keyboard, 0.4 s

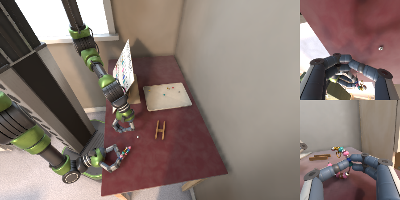R -119 682 206, 99 -13 -9, -9 2 -100, 4, tips 0 -11 128, 12 9 131, -12 11 130. L -129 673 340, -21 93 -29, 96 15 -22, 0, tips 0 6 128, 12 -5 130, -12 -4 130. Base. Camera 732, 2 77 64, 100 -2 0

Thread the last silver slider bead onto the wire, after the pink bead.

R> x4
